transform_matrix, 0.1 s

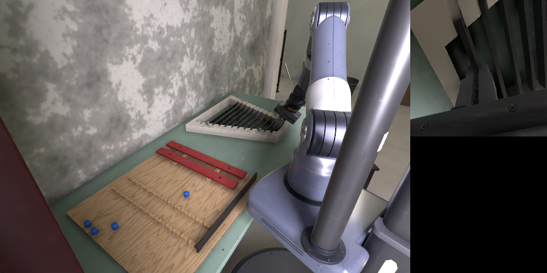R 450 -329 38, 40 13 -90, 86 29 43, 5. Base. Camera -171 535 615, 70 -49 -53, -59 -81 -3
matrix: -0.317 0.858 0.405 0.450 0.948 0.288 0.133 -0.329 -0.003 0.426 -0.905 0.038; gripper: 0.005
base: 0.000 0.000 0.000

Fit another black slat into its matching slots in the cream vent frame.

matrix: -0.323 0.856 0.403 0.453 0.946 0.292 0.139 -0.329 0.002 0.426 -0.905 0.034; gripper: 0.000
